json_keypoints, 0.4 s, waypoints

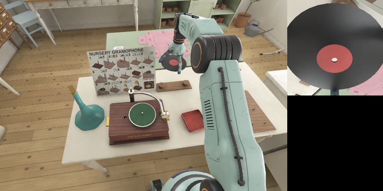R 664 -77 202, 0 -1 -100, 99 13 0, 142, tips 0 -83 145, 73 41 145, -72 40 146. Base. Head -8 54. Camera 43 200 759, 58 -8 -81, -14 -99 0
{"arm": {"points": [663.4, -76.0, 321.7, 583.5, -87.3, 201.5, 744.3, -67.0, 202.0], "thumb": [0.0, -83.5, 144.6], "index": [72.7, 41.3, 145.0], "middle": [-72.0, 40.4, 145.7]}, "base": [0.0, 0.0, 0.000], "head": [-0.142, 0.943]}

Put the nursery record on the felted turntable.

{"arm": {"points": [617.6, 16.5, 374.3, 541.9, -1.5, 254.2, 693.7, 33.3, 254.4], "thumb": [0.0, -70.6, 148.4], "index": [53.3, 30.5, 151.3], "middle": [-51.7, 29.3, 151.9]}, "head": [-0.144, 0.943]}
